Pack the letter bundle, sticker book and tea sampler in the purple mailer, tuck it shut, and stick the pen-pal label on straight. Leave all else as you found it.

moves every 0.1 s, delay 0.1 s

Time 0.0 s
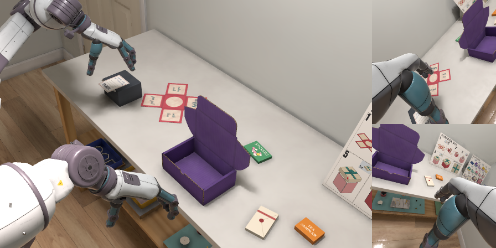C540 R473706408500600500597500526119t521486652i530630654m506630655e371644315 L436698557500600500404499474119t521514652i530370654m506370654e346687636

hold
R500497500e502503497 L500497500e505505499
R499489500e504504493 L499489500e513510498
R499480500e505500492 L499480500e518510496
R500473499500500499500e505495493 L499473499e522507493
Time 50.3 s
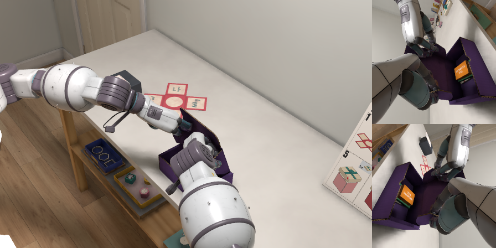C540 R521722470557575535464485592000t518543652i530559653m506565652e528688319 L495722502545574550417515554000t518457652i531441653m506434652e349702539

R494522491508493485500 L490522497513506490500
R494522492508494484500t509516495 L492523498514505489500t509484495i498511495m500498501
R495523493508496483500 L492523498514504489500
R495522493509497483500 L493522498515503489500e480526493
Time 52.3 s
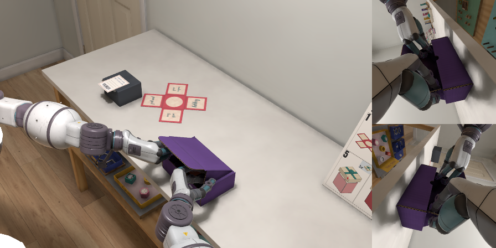C540 R517735465575534557444487582002t521542652i533562655m506568653e520712303 L489736500570534563430513570003t521458652i533438654m506432653e330722533

R503492501494501506500t500495500i501508501m500505500 L502491501495500506500t500505500i501492501m500494500
R503492502494500507500t500492500i499515499m500510500 L502493501495500506500t500507500i500489499m500490500
R496490498496500505500t500489501i499521500m500513501 L497490497496500505500i499487499m500491501
R486487491498500503500t500488501i498517500m500514501e501485496 L489487487t500503501i498490500m500496501
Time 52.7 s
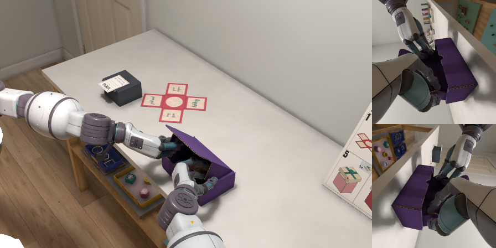C540 R518733465572544554445488583016t521537652i533572654m506575653e523704305 L489733500566544561429511569016t521463652i534430654m506424653e333715535

R484486479499499502500t500487500i498514500m500513501 L483486474496499502500t500500501i497494501
R495486468499498502500t500488500i498511500m500512500 L482488462493497503500t500498501e510499501
R513491458499496504500t500488500i499511500m500511500 L487490452488493505500e530505500
R529494452499495505500t500488500i499511500m500511500 L494491443483489506500t500498500i499500500e551512498
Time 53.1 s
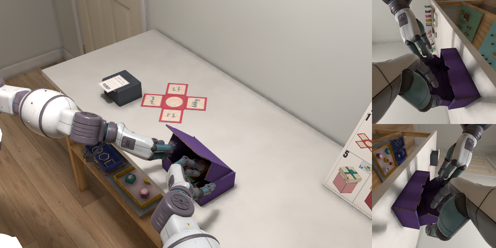C540 R514727456570547554444488582049t521522653i530591654m506591654e521698298 L483728489563550559427514567022t521464653i530422655m506422654e333712536

R534497453499495505500t500488500i500511500m500511500 L500489445481486505500e561517495
R530498461499496504500t500488500i500512500m500511500 L503486456483486503500e560515492
R525498468499496504500t500489500i500511500m500511500 L504484467486487501500e554511490
R522498472499497504500t500494500m500507500 L505484472487488500500e551509489
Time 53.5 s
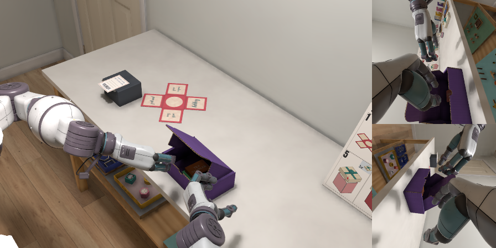C540 R524726440564551558440486579073t521509653i530603655m506603654e512688277 L482725471551566555417522551020t521463653i530422655m506422654e354717535

R521498476499498503500t500498500 L505485478490489499500e543507489
R518499479499498503500t500501500 L505486484492490498500e534505491
R516498482499498503500t500502500 L505487490494491497500
R515498483499498503500 L505488491494491497500
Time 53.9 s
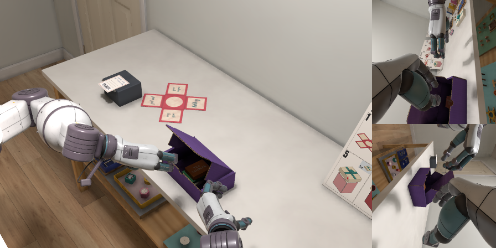C540 R533726429558554560437483576086t521504653i530610655m506610654e507681268 L484719461544574551410531532020t521463653i530422655m506422654e371720531

R515499484499498503500 L505487490494492497500
R516499482499497503500 L505487491493491496500
R520498480499496504500 L506485493493490495500
R525496478498495505500 L507483496492488494500
